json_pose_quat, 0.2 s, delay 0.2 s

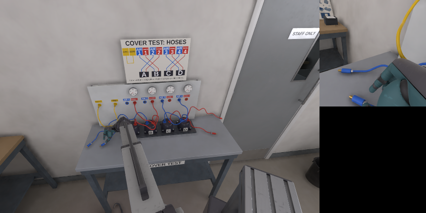R 661 -381 895, 19 49 -85, 94 -35 1, 8, tips 15 28 122, 15 66 123, 6 36 87, -9 32 79, -18 32 70. Base. Head -64 35. Camera -8 90 1696, 35 -74 -58, -90 -43 0
{"arm": {"position": [0.661, -0.381, 0.895], "rotation": [0.154, -0.788, -0.551, -0.227], "gripper": 0.008, "thumb": [0.015, 0.028, 0.122], "index": [0.015, 0.066, 0.123], "middle": [0.006, 0.036, 0.087], "ring": [-0.009, 0.032, 0.079], "little": [-0.018, 0.032, 0.070]}, "base": [0.000, 0.000, 0.000], "head": [-1.123, 0.615]}

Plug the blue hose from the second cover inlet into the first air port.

{"arm": {"position": [0.667, -0.364, 0.868], "rotation": [0.136, -0.812, -0.525, -0.214], "index": [0.015, 0.066, 0.122], "little": [-0.018, 0.033, 0.070]}}
